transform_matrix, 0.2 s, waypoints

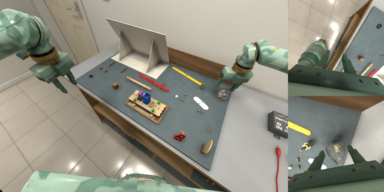R 582 -389 73, 0 0 -100, -10 -100 0, 74. L 424 339 187, 0 1 -100, 95 -30 0, 41. Base. Camera 143 7 513, 62 6 -78, 9 -100 0
right matrix: 0.995 -0.095 0.002 0.582 -0.095 -0.995 0.003 -0.389 0.002 -0.003 -1.000 0.073; gripper: 0.074
left matrix: 0.303 0.953 0.000 0.424 0.953 -0.303 0.008 0.339 0.008 -0.003 -1.000 0.187; gripper: 0.041
base: 0.000 0.000 0.000

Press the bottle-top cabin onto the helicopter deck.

right matrix: 0.996 -0.093 0.005 0.582 -0.093 -0.996 -0.009 -0.389 0.005 0.008 -1.000 0.058
